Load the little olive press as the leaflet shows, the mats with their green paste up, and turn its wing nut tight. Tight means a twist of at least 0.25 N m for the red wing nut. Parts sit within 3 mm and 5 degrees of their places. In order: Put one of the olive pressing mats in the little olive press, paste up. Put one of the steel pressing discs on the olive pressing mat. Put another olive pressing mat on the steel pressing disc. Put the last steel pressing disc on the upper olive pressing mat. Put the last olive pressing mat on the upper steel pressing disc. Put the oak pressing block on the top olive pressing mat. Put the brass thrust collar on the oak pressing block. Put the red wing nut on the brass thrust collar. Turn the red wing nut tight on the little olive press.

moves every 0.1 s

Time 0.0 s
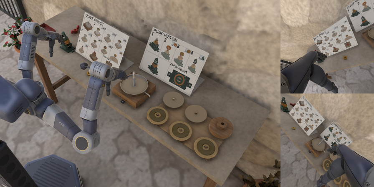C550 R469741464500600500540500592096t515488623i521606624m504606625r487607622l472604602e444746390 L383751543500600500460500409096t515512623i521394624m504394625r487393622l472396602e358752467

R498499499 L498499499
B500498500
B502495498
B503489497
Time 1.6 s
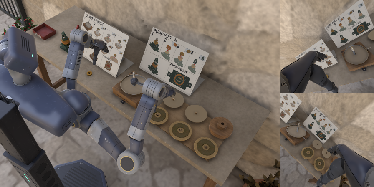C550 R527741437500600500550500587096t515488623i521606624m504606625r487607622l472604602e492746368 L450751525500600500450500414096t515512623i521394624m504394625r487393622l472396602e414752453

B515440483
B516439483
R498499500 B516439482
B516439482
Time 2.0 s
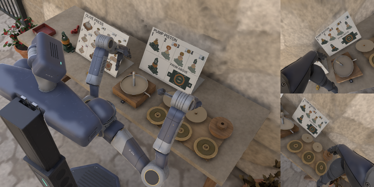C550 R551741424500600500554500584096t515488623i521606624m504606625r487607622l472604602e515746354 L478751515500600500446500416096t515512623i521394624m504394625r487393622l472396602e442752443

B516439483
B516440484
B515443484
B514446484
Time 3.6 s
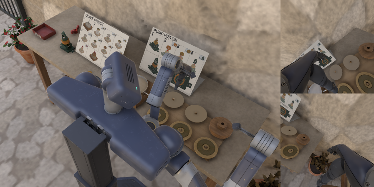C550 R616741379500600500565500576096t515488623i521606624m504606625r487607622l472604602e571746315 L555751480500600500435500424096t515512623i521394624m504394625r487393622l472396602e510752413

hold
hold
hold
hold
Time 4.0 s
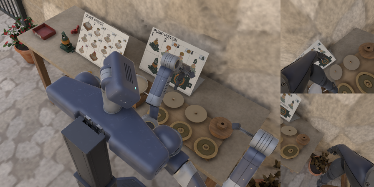C550 R616741379500600500565500576096t515488623i521606624m504606625r487607622l472604602e571746315 L555751480500600500435500424096t515512623i521394624m504394625r487393622l472396602e510752413

Lm500503500
Li498500500m500520498r500513502l500503502
Li496500500m500547483r500540494l502524507
Li495500500m502555459r502560468l506556494
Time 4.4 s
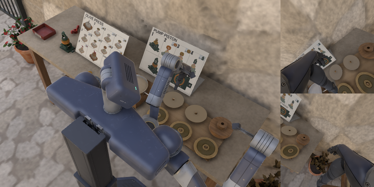C550 R616741379500600500565500576096t515488623i521606624m504606625r487607622l472604602e571746315 L555751480500600500435500424084t515512623i518395624m504432615r487425619l473413609e510752413

Lm502537455r503549450l507560465
Li498500500m502513469r503522455l504535454
Ll501507468
Ll500499487
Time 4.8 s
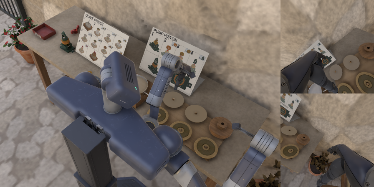C550 R616741379500600500565500576096t515488623i521606624m504606625r487607622l472604602e571746315 L555751480500600500435500424072t515512623i515395624m506456575r490460568l478461563e510752413

Lr500500498
Rm500497500 Lr500500499l501500498
Ri498500500m500480498r500487501l500497502
Ri496500500m501453483r500460494l502476507 Ll500499499
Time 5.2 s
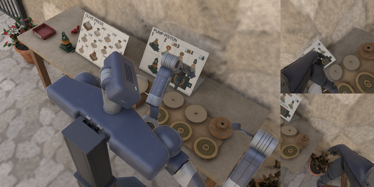C550 R616741379500600500565500576095t515488623i520606624m504591624r487597623l472602604e571746315 L555751480500600500435500424072t515512623i515394624m506456575r490460567l479461560e510752413

Ri495500500m502445459r502440468l506444494
Rm502463455r503451451l507440465
Ri498500500m501487469r502478455l504465454
Rr501496477l501493468
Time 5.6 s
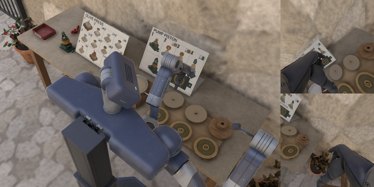C550 R616741379500600500565500576071t515488623i516605624m506544576r490540571l478537568e571746315 L555751480500600500435500424072t515512623i515394624m506456575r490460567l479461560e510752413

Rl500501487
R498499500r500500498
Rr500500498l501500498 L498499500
L498497502501499499500
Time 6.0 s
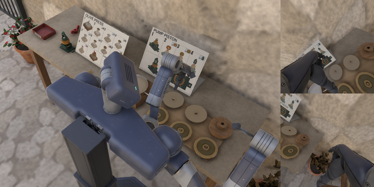C550 R616741379500600500565500576072t515488623i515606624m506544575r490540566l479539561e571746315 L555750480500600500435500424072t515512623i515394624m506456575r490460567l479461560e510752413

Rl500501499 L498493505502499498500
L498490508503498496500e502502508
L498486510504497495500e503504512
L498482512505497494500e503505514
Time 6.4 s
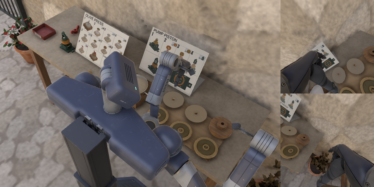C550 R616741379500600500565500576072t515488623i515606624m506544575r490540566l478539560e571746315 L555746484505600505438508422072t515512623i515394624m506456575r490460567l479461560e511753416

L498479514506497493500e504503517
L497476515507496492500e504504519
L496473516508496491500e504504522
L496470515509496491500e503505524
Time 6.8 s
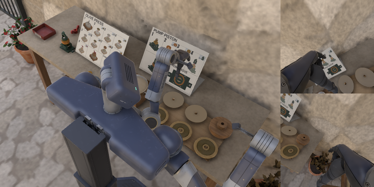C550 R616741379500600500565500576072t515488623i515606624m506544575r490540566l478539560e571746315 L555736490515598515443521420072t515512623i515394624m506456575r490460567l479461560e512755424

L495468515510496490500e502506526
L495467513512497490500e501507529
L495467511513498490500e499509531
L495467508513498491500e498507533
